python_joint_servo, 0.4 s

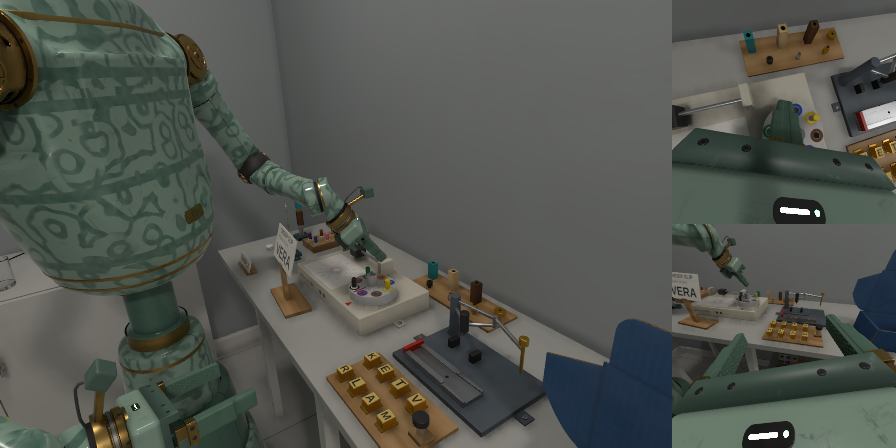R joints -28 25 6 91 147 -67 66, 298 -256 174, 65 76 -8, 75 -61 25, 110. L joints 15 29 -44 99 18 -81 -93, 464 223 135, 62 16 -77, 23 -97 -1, 0. Torso joints 517. Base. Camera 543 -630 543, -19 92 -35, 98 18 -8
right.servo_j([-0.484, 0.430, 0.112, 1.592, 2.571, -1.166, 1.157])
right.gripper.move(0.110)
left.servo_j([0.258, 0.509, -0.771, 1.734, 0.319, -1.418, -1.629])
left.gripper.move(0.000)
torso.move(0.517)
base.move(0.000, 0.000, 0.000)

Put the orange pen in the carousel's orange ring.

left.servo_j([0.256, 0.504, -0.785, 1.698, 0.292, -1.375, -1.625])
